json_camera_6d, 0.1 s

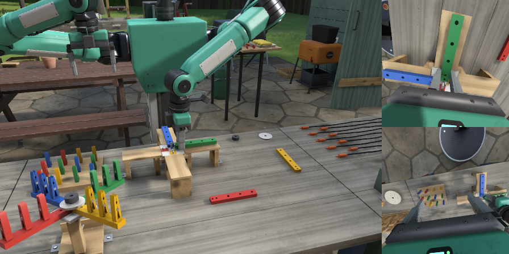R -312 -186 936, 2 89 45, 97 -12 20, 110. L -34 54 952, 1 89 45, 24 43 -87, 21. Base. Camera 566, -1 -90 -44
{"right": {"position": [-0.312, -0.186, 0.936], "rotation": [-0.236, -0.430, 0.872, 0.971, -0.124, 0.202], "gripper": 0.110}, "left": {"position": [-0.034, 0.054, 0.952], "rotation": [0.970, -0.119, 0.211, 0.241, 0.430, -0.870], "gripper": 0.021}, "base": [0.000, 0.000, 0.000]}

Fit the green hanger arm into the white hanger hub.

{"right": {"position": [-0.312, -0.186, 0.936], "rotation": [-0.236, -0.429, 0.872, 0.971, -0.124, 0.202], "gripper": 0.110}, "left": {"position": [-0.035, 0.058, 0.954], "rotation": [0.970, -0.119, 0.211, 0.242, 0.430, -0.870], "gripper": 0.000}, "base": [0.000, 0.000, 0.000]}
